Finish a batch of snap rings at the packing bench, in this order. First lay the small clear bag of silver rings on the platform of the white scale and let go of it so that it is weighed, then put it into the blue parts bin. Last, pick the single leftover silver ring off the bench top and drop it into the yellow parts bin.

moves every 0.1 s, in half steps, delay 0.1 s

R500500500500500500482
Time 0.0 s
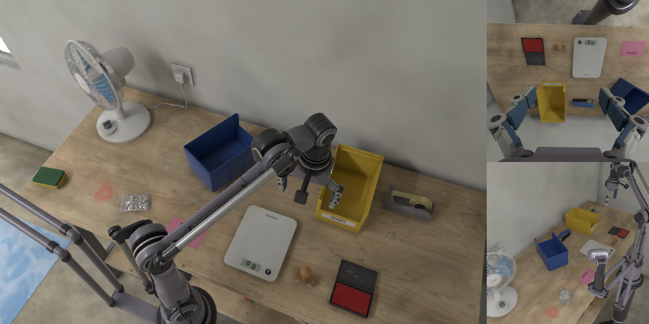C554 R533699369501600500408501538106

R482510507500504500500
R457524517500508500500
R435534524500512500500
R420542529500516500500
R414546533500518500500
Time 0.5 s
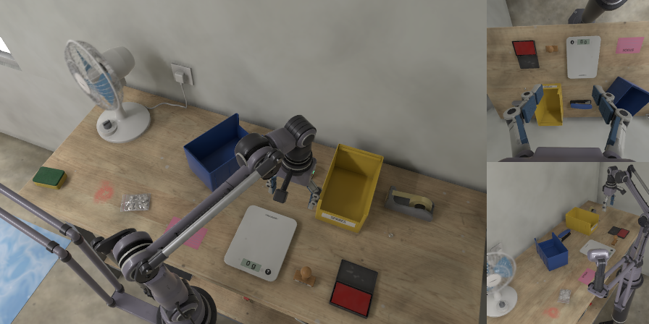C554 R517708375501600500412501548088

R414546533500520502500
R412544534500522502500
R412546534500522502500
R414546533502522502500
R414546533502522502500
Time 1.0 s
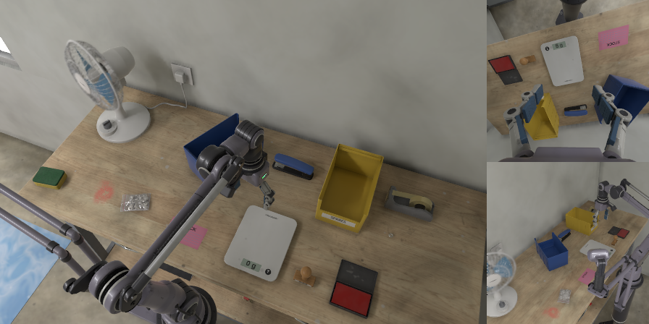C554 R496719384501600500423501564088

R412546534500522502500
R412544534500524502500
R414544533500524502500
R414546535502524502500
R412546536502524502500
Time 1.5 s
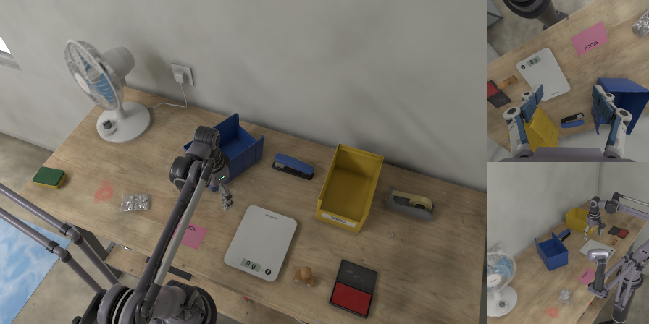C554 R469733394501600500441501581088

R412546536500524502500
R414544535500524502500
R414544535500524502500
R412544536500524502500
R412544538502522502500
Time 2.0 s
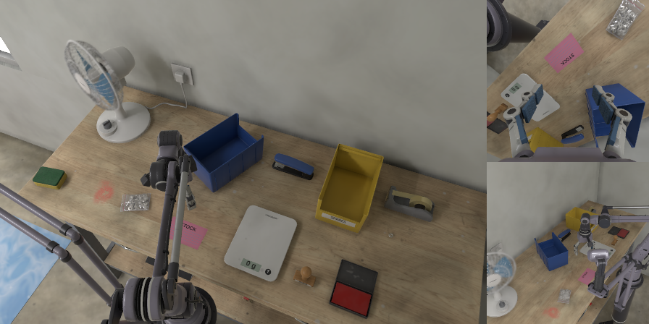C554 R447745402501600499459501591088

R412546538502522502500
R412546538500522502500
R414546535500522502500
R414550535500522502500
R416554535500520502500
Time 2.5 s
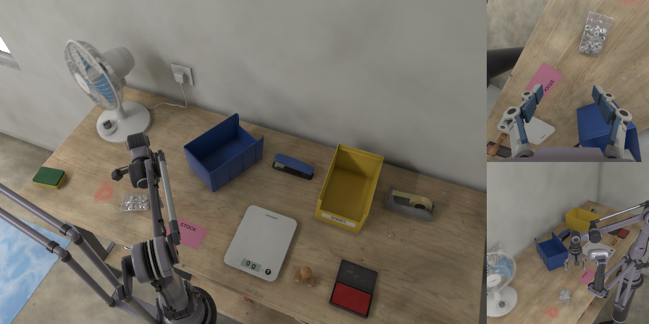C554 R423758411501600500479500598088

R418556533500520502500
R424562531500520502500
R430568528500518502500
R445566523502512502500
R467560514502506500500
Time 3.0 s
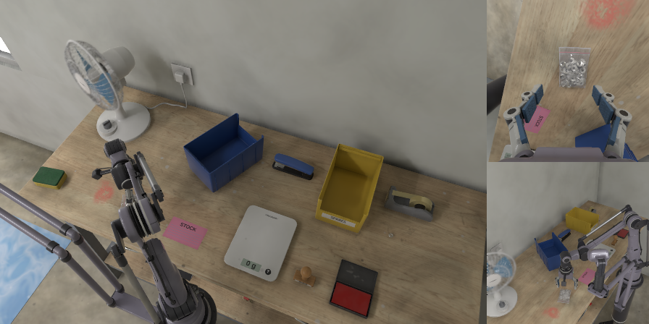C554 R402778419500600500496500600088

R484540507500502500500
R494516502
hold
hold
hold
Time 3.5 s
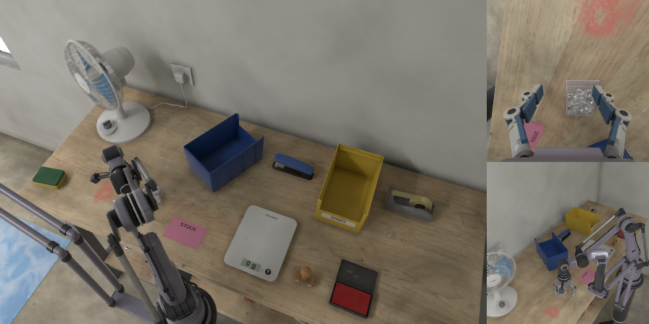C554 R401781420500600500496500600088

hold
hold
R519498515
R538496530500498500500
R546498537
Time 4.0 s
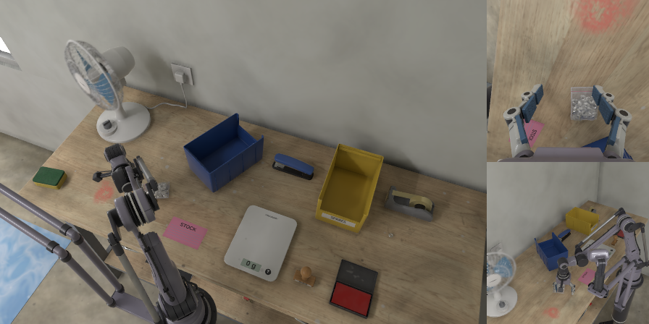C554 R406781424500600500495500600088

R549500539500496500500
R544508535
R534516528500498500500
R521520517
R511520509
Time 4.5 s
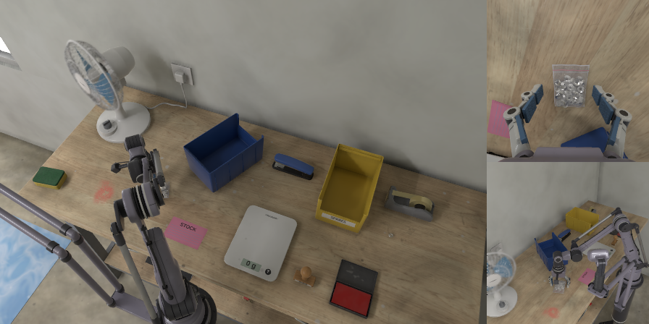C554 R415784431500600499493501600088

R504512504
R502504502
hold
R500500500500500500460
R500500500500500500460
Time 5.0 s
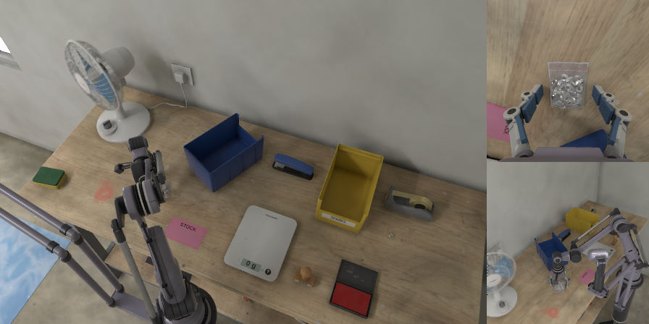C554 R416785432500600500493500600086

R500500500500500500460
R500500500500500500460
R500502498500500500490
R500504498500500500490
R500504500500500500490
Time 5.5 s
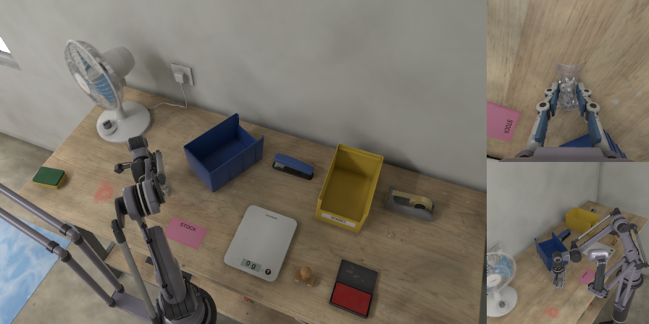C554 R416785432500600500493500600037

hold
hold
hold
R498496498
R498482498
R500464500
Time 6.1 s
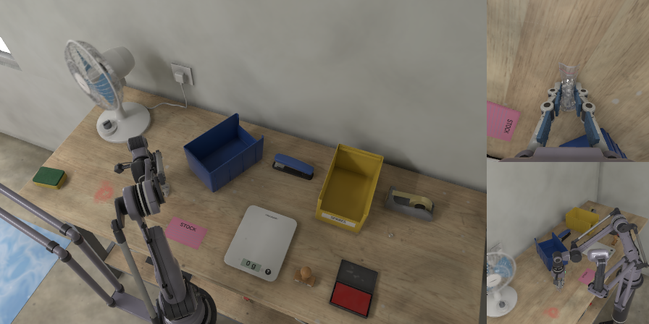C554 R416784431500600500493500600021

R500444500
R500448500
R500474500
hold
hold
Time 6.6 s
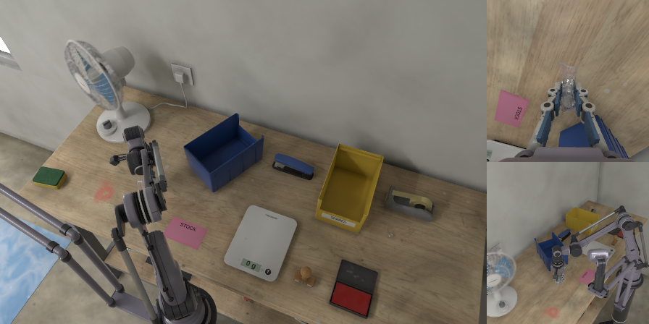C554 R416774432500600500493500600021

R531500484500498500500
R564498468
R585498457500496500500
R593496452500496500500
R597496450500496500500
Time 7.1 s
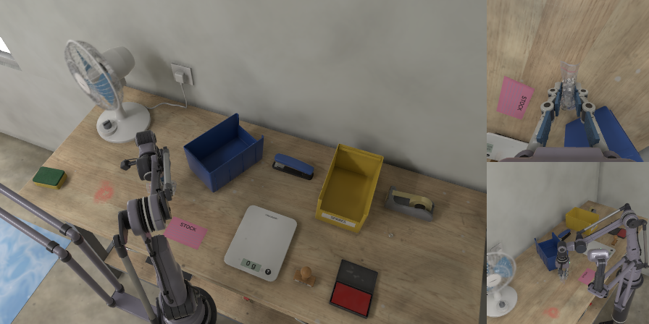C554 R433773423499600500491500600021

R599496450500496498500
R599496450500496498500
R599496452500496498500
R599496452498496498500
R599496450498496498500
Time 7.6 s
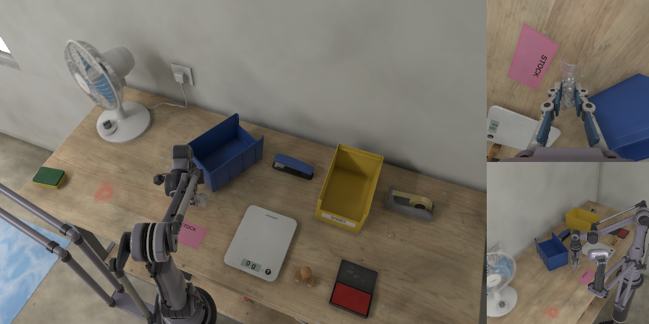C554 R461772410499600500487500599021

R599496450500494500500
R599496452
R599500452500496498500
R599502452
R597506454498496498500
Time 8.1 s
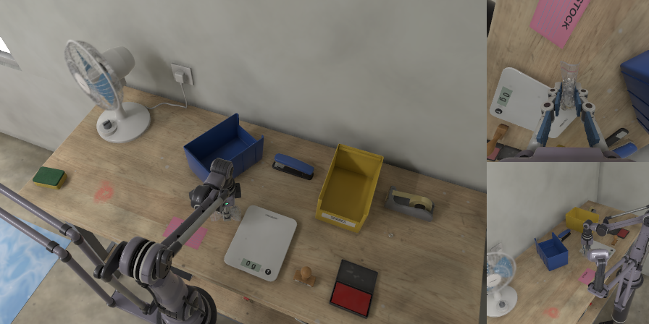C554 R485772397499600501483499599021

R593512456498494498500
R580520463
R564526470
R543530481
R521528491
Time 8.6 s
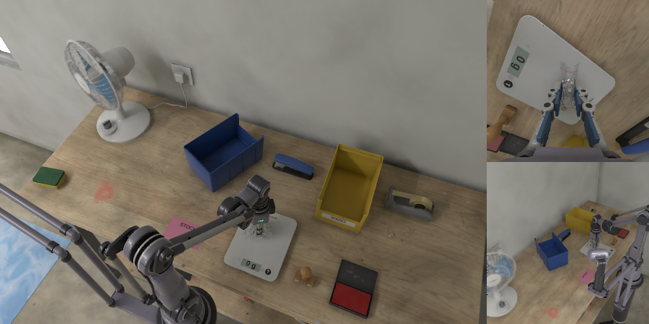C554 R507778386499600500481500598021

R508516498500500498500
R504506500
hold
R500500500
hold
